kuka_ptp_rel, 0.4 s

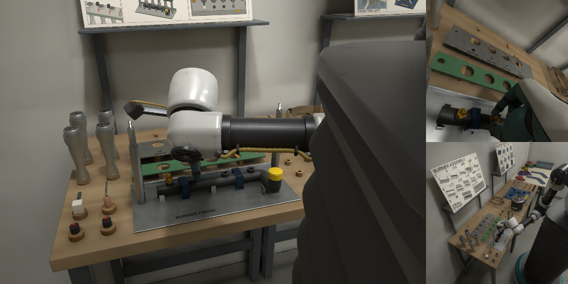R joints -10 9 100 -28 -88 89, 309 -386 56, 1 0 -100, 6 -100 0, 2, tips 11 34 124, 16 58 125, 7 44 66, -9 41 58, -21 40 53. Torso joints 462. Base. Camera 191 156 393, 13 -89 -44, -99 -14 -2

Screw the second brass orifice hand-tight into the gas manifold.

PTP_REL {A1 9.88, A2 -0.30, A3 -9.41, A4 4.33, A5 -17.83, A6 25.21}
GRIP(0.0)
SET_thumb({thumb_x 1.0, thumb_y -1.1, thumb_z 0.8})
SET_index({index_x -0.1, index_y 1.7, index_z 0.2})
SET_middle({middle_x 0.1, middle_y 1.1, middle_z -1.4})
SET_ring({ring_x -1.0, ring_y 0.8, ring_z -0.4})
SET_little({little_x -0.2, little_y 0.5, little_z -1.2})
